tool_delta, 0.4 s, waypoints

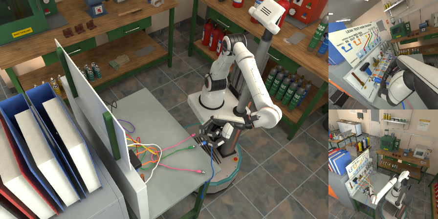R 197 986 629, -60 55 -58, -68 3 73, 0, tips 25 59 155, 27 79 157, 9 64 89, -15 61 79, -31 59 72. Base. Camera 1409, 1 77 64, 100 -1 0

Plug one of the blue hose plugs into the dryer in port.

R553487428504510496500t502516491i502486492m500500500r500500500l501499501 B500500500
